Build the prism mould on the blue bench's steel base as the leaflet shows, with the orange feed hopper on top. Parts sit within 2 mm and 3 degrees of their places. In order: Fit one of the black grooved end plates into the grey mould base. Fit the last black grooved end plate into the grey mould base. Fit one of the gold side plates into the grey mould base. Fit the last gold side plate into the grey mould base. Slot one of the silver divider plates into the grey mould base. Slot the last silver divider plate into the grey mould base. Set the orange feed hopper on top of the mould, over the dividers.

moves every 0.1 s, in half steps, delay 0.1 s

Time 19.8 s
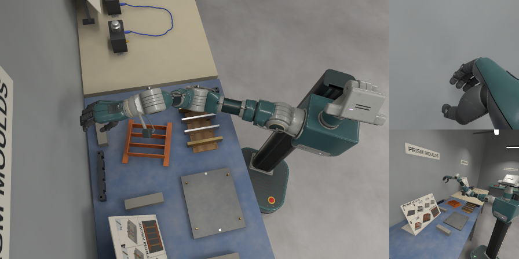C565 R438725350447584488418446484040t515520624i521575625m504574625r488575622l472577609e525755402

R502570510484498464500
R506568508484496465500
R513568505487496466500
R520566504488494464500
R524562505488494464500
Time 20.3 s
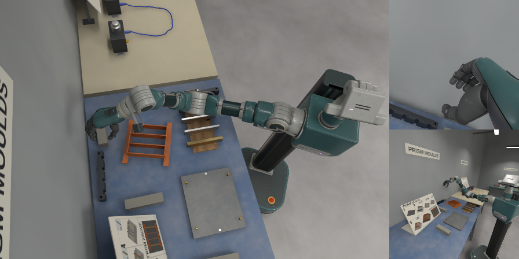C565 R440745351477594475405473487040t515520624i521575625m504574625r488575622l472577609e525761401

R524558505484498465500
R522558505481500467500
R506568504482502475500
R484586498489502485500e507534497
R464598494
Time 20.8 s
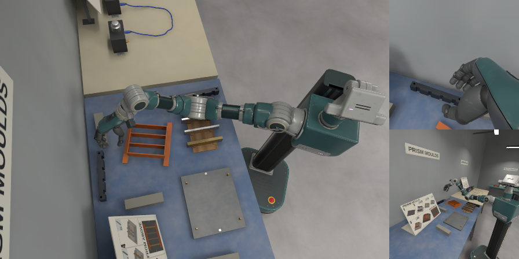C565 R445763351504592460401499487040t515520624i521575625m504574625r488575622l472577609e526769399

R457600493
R459598492
R462598493
R470588496
R484570498
